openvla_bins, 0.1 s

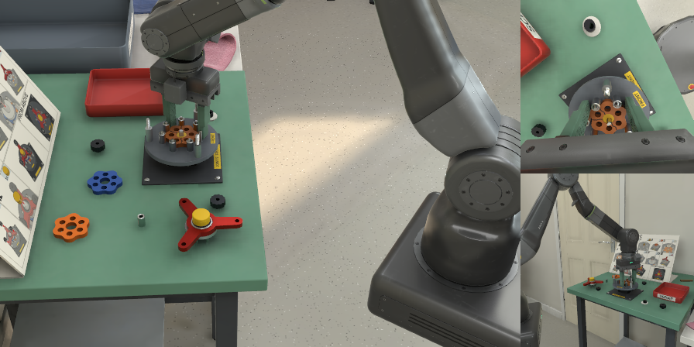R -130 -84 1349, -3 77 64, 91 28 -30, 53. Base. Camera 1705, 3 -77 -64

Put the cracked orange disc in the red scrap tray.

128 126 127 128 128 128 108 128 128 128
